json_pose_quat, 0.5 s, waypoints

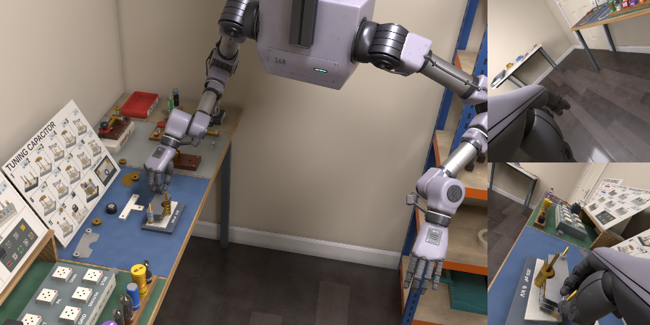R 281 -357 74, 13 8 -99, 98 -15 12, 8, tips 15 35 124, 21 56 125, 5 60 125, -12 43 56, -28 40 51. L 328 449 126, 0 0 -100, -100 0 0, 96, tips 15 12 123, 26 -105 124, 5 -106 125, -16 -106 122, -40 -102 103. Base. Camera 1492 469 1158, -76 -34 -56, -43 90 4
{"right": {"position": [0.281, -0.357, 0.074], "rotation": [0.012, 0.756, 0.650, 0.075], "gripper": 0.008, "thumb": [0.015, 0.035, 0.124], "index": [0.021, 0.056, 0.125], "middle": [0.005, 0.060, 0.125], "ring": [-0.012, 0.043, 0.056], "little": [-0.028, 0.040, 0.051]}, "left": {"position": [0.328, 0.449, 0.126], "rotation": [0.000, -0.707, 0.707, 0.000], "gripper": 0.096, "thumb": [0.015, 0.012, 0.123], "index": [0.026, -0.105, 0.124], "middle": [0.005, -0.106, 0.125], "ring": [-0.016, -0.106, 0.122], "little": [-0.040, -0.102, 0.103]}, "base": [0.000, 0.000, 0.000]}

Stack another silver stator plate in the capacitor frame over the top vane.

{"right": {"rotation": [0.013, 0.756, 0.651, 0.075], "gripper": 0.013, "thumb": [0.015, 0.032, 0.124], "index": [0.021, 0.060, 0.125], "middle": [0.005, 0.064, 0.125], "little": [-0.027, 0.039, 0.051]}}
